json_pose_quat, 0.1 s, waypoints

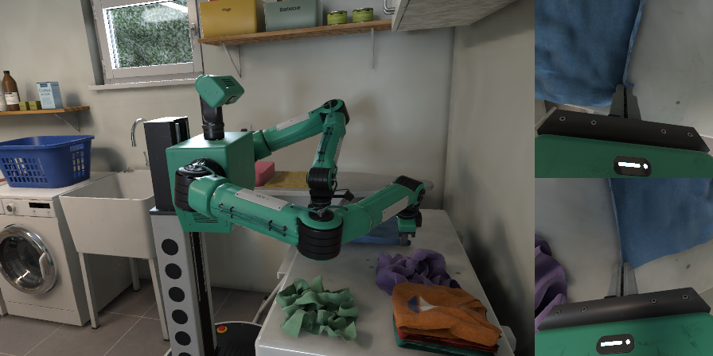R 674 -39 23, 2 36 -93, 3 93 36, 2. L 416 -24 24, 1 8 -100, -3 -100 -8, 2. Base. Camera 508 -1177 551, -22 94 -26, 98 21 -6
{"right": {"position": [0.674, -0.039, 0.023], "rotation": [0.006, 0.014, 0.983, 0.181], "gripper": 0.002}, "left": {"position": [0.416, -0.024, 0.024], "rotation": [0.039, -0.999, 0.013, -0.002], "gripper": 0.002}, "base": [0.000, 0.000, 0.000]}

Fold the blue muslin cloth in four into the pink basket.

{"right": {"position": [0.674, -0.040, 0.022], "rotation": [0.005, 0.014, 0.983, 0.180], "gripper": 0.000}, "left": {"position": [0.417, -0.024, 0.023], "rotation": [0.040, -0.999, 0.013, 0.003], "gripper": 0.005}, "base": [0.000, 0.000, 0.001]}
